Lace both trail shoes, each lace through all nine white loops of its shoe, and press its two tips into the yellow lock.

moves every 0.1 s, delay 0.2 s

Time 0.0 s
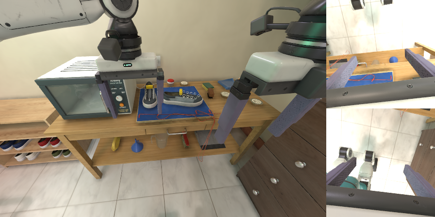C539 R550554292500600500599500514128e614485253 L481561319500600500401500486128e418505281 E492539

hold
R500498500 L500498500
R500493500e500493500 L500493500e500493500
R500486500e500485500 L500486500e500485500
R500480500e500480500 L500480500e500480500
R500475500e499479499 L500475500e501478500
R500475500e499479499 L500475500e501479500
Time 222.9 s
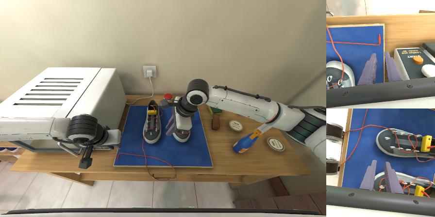C549 R507619320472596507499492600022e597563290 L445633306498598521401500490021e379543272 E500549

hold
hold
L500501500
hold
L499501500
hold
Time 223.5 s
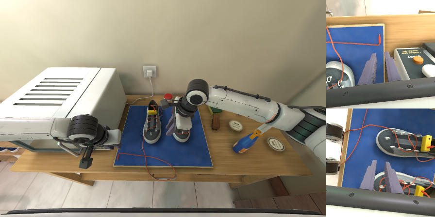C549 R507619320472596507499492600022e597563290 L445633306497598521401499490021e379543272 E500549

hold
hold
L501510497500504500491
L501519495500507500500
L501520495500508499500
L500517496501507499500
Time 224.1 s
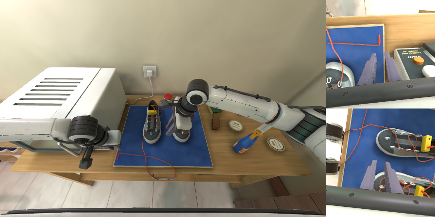C549 R507619320472596507498492600022e597563290 L445635305498598521400499492021e379544272 E500549

L500514497
L500512498500501500500
L500509500
L500507500
hold
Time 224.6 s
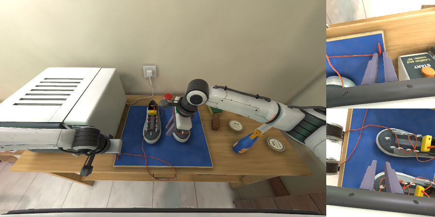C549 R507619320472596507499492600022e597563290 L445645303500598521400500502012e379548271 E500549

hold
hold
L500500500500500500487
hold
hold
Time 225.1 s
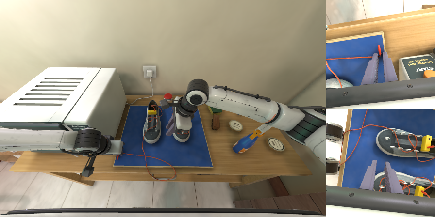C549 R507619320472596507499492600022e597563290 L445646303500598521400500502012e379549271 E500549

hold
hold
hold
hold
hold
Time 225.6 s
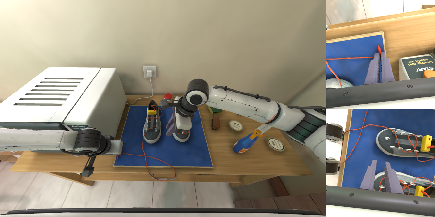C549 R507619320472596507499492600022e597563290 L445646303500598521400500502004e379549271 E500549

L501481501498486497500
L502463501497473495500
L505457503497469494500e499483501
L508458505496468495500
L509458506496468495500
L509459506496469495500
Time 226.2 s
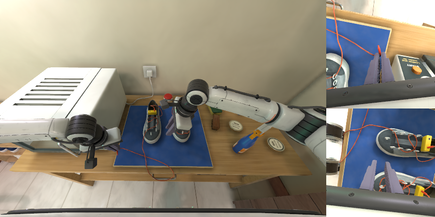C549 R507620320472596507499492600022e597563290 L447631305500598518407507463004e378544270 E500549

L509458507497469495500
L509458507497468495500
L509459506496468496500
L509459507496469497500
L509459506496469497500e510479510
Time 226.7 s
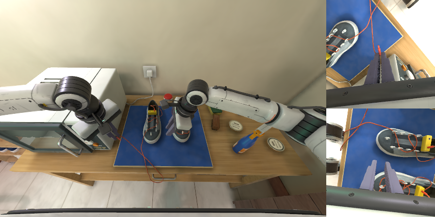C549 R507620320472596507499492600022e597563289 L452608308501599511446510416004e380537274 E500549

L508458506497469497500
L507454505500475496500
L505450504502482496500
L502446502506490495500
L500442501509497495500
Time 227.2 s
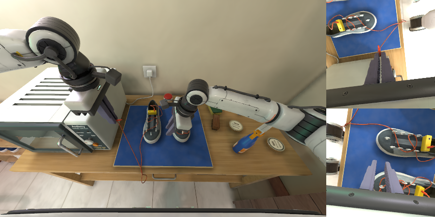C549 R507619320472596507498492600022e597563290 L457580311504600509500509400004e385524278 E500549

L498441500510500495500
L497440500510501495500e494479485
L498440501511500496500e496478486
L498440501511500496500e499480489
L498440500510500495500e501481490
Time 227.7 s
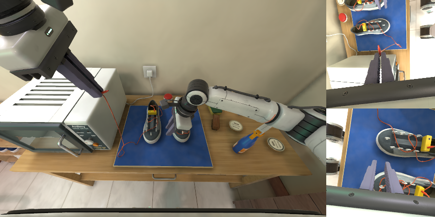C549 R507620320472596507498492600022e597563290 L456547311513595528505528404004e382513271 E500549

L498440500510500495500
L499439500511500495500
L499447501510500496500
L498491506502500500500
L497537513494499505500
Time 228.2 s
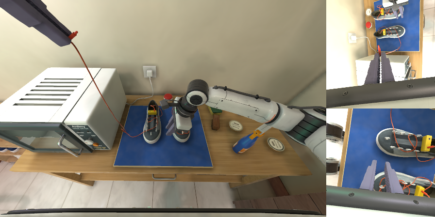C549 R507620320472596507499492600022e597563290 L455516311521587544508544410004e383504267 E500549

L497559516490499507500e499516510
L498560514489500506500
L498558514490500506500
L498557516491499506500
L499554522493499505500
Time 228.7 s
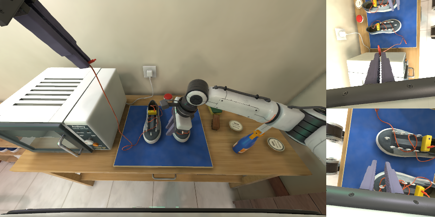C549 R507620320472596507499492600022e597563290 L454538318513594533505532406004e383509271 E500549

L500550528496500503500
L501548532e504516510
L502546536
L502544538
L501544538
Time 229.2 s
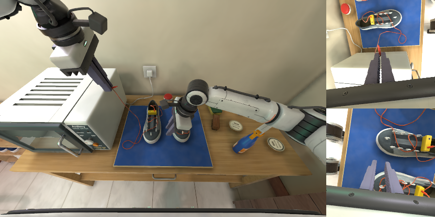C549 R507620320472596507499492600022e597563290 L454567332506597523504523403004e387519279 E500549

L501545537
L502547532
L501550515500500500500
L499553496499499500500
L498550479499499499500
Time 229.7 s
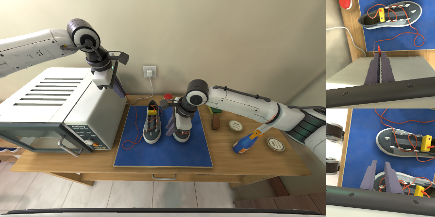C549 R507620320472596507499492600022e597563289 L454593351506597523503523403004e393530286 E500549

R499500500499500500500 L498547468498499499500
R492502505493502498500 L498545463497499500500e489515489
R485504510486504496500 L501544462497499500500e492514491
R481505510483505495500 L513541465499498497500
R481506508483505495500 L527534469503497494500
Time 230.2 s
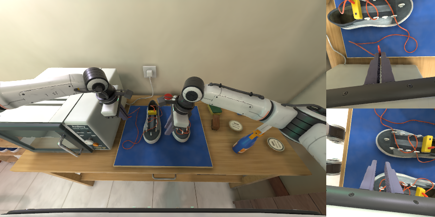C549 R504621322475597497501503600022e589562293 L454622334506598519505519402004e387543282 E500549

R482507506483505496500 L539522477506496491500
R484509503484505496500 L544513485508496490500
R487510500487504496500 L538508492506497493500
R490509499490503497500 L528506497
R494506499495502498500 L515503499501500499500
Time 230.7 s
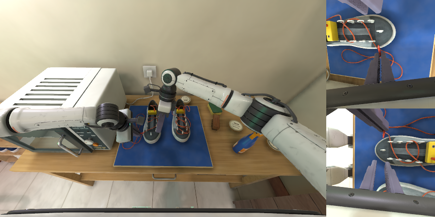C549 R495624324481594471511532594022e570562298 L471634323517594529514526405004e390552282 E500549

hold
hold
hold
R499502501500500500491 L502500501
R498503500 L505500501500499500500
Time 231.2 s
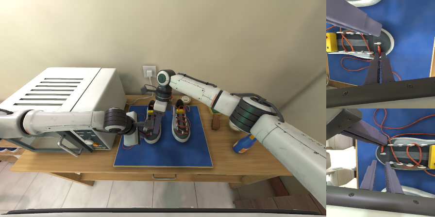C549 R493626324482592465513538592022e562562299 L477635322518594530515528405004e394555284 E500549

R497504499 L506499501
R497504499 L505498501
R497503499 L505498501
R497503499 L506498500
R497505499 L506498500
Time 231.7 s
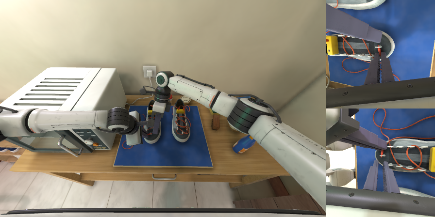C549 R492628324482592465513538592013e560562299 L479634323518594530516528405004e396556285 E500549

R496507498500500501500 L505497501
R496507497
R496507498
hold
hold
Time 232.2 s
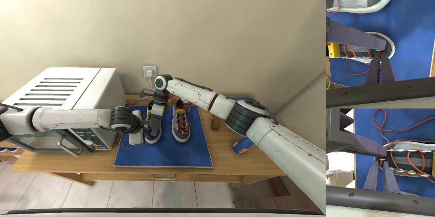C549 R490631323482592464513538592013e559564298 L482634323518594530516527405004e398556287 E500549

R500500500500500500487
hold
hold
hold
hold
hold
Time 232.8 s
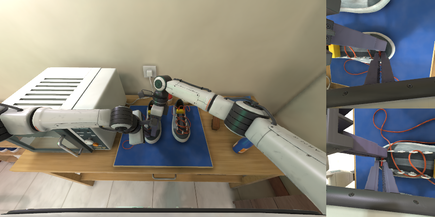C549 R489632322482592464513538591009e558564298 L482634323518594530516528405004e398556287 E500549

hold
hold
hold
hold
hold
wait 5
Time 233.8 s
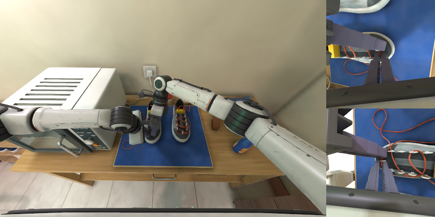C549 R489632322481591464513539591008e558565298 L482634323518594530516528405004e398556287 E500549

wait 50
R500501501501500499510
R500501501501500499505
hold
hold
R500500500
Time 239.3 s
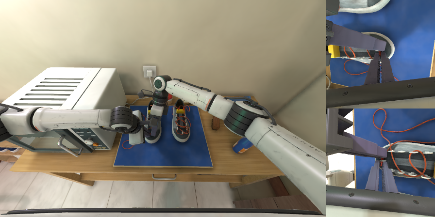C549 R489632322482592464513538592009e558564298 L482634323518594530516528405004e398556287 E500549

hold
hold
R502497501 L498501499
R506492502 L495502499
R508488503e509492503 L493503499
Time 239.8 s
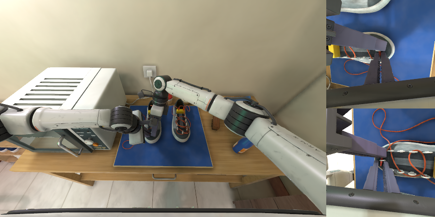C549 R490631323482592465513538592013e559564298 L481634323518594530516528405004e397556287 E500549

R508487504 L492503499
R506490503 L492503499
L493503499
L494501500
L497500500e499496500
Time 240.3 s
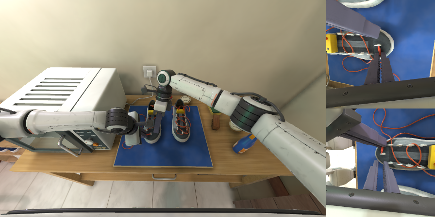C549 R493626324482592465513538592013e562561299 L477635322518594530516528405004e394556284 E500549

hold
hold
hold
R499502500 L503500500499501500500
R498503499 L506500501
R497504499500501500500 L507499501
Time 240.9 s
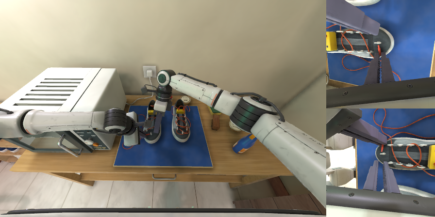C549 R493626324482592465513538592013e562562299 L477636322518594530516527405004e394555285 E500549

R497504499 L506498501
R497504499 L507498501
R498504499 L507498501
R497505499 L506498500
R496506498 L505497500
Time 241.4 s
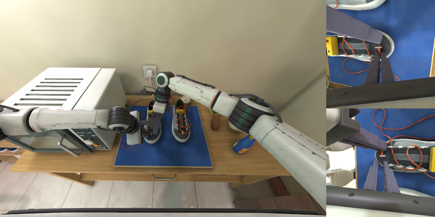C549 R492628324482592465514538592013e561562299 L480635323518594529515527405004e396555286 E500549

R496507497 L503498500
R496507498
R498504499
L500500500
R500500500500500500487
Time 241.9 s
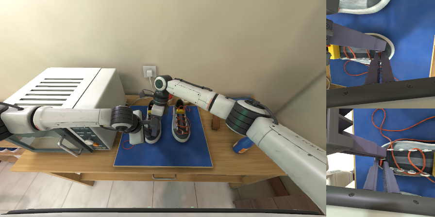C549 R489632323482592465514538592013e559564298 L482634323518594529515527405004e398555287 E500549

hold
hold
hold
hold
hold
hold
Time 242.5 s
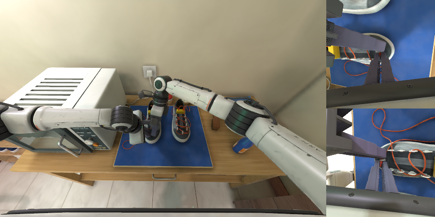C549 R489632323482592465514538592005e559564298 L482634323518594529515527405004e398555287 E500549

hold
L500500500500500500510
L500500500500500500506
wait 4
L499496499
L497489498
